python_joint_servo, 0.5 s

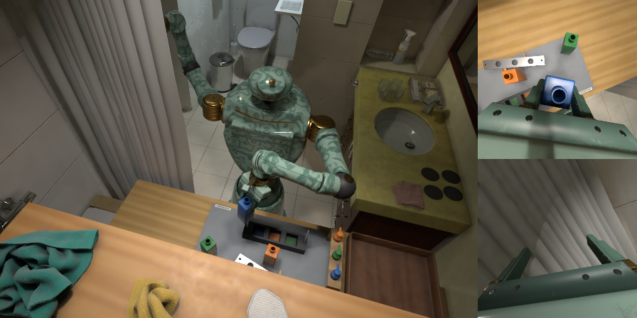R joints 101 140 -13 111 -97 77 14, 108 -548 674, 87 -47 14, -40 -85 -35, 110. L joints 102 24 -72 109 -136 114 12, 481 26 270, 32 -21 -93, -56 -83 -1, 47. Torso joints 300. Base. Camera 1043 144 1213, -62 -17 -76, -28 96 2
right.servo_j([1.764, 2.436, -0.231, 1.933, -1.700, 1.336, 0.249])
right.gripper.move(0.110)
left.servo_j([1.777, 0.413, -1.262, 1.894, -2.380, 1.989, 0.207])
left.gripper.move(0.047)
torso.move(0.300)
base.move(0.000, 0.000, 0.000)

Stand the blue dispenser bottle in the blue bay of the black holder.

right.servo_j([1.766, 2.437, -0.233, 1.937, -1.701, 1.335, 0.251])
left.servo_j([1.778, 0.498, -1.358, 2.063, -2.547, 2.153, 0.714])
left.gripper.move(0.042)
torso.move(0.301)
